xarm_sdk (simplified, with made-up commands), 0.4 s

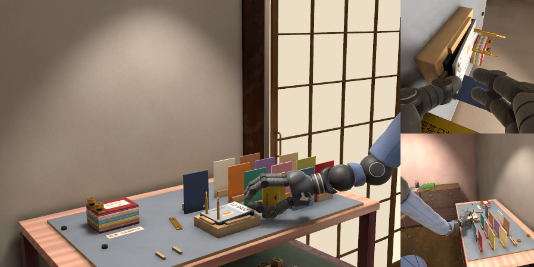R 466 -686 80, 96 10 -24, 22 19 96, 14, tips 0 -19 176, 15 17 178, -15 17 178. Base. Camera 377 673 552, 17 -97 -20, -99 -17 -2
arm.set_servo_cartesian([465.9, -686.3, 80.0, 104.3, 9.2, 98.5])
arm.set_gripper_position(76)
arm.move_thumb(0.0, -19.4, 176.5)
arm.move_index(15.2, 16.7, 177.8)
arm.move_middle(-15.2, 16.8, 178.2)
base.move(0.0, 0.0, 0.0)

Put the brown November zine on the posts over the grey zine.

arm.set_servo_cartesian([450.3, -687.8, 93.7, 106.4, 9.1, 96.6])
arm.set_gripper_position(103)
arm.move_thumb(0.0, -21.4, 176.5)
arm.move_index(15.2, 19.7, 177.8)
arm.move_middle(-15.2, 19.8, 178.2)
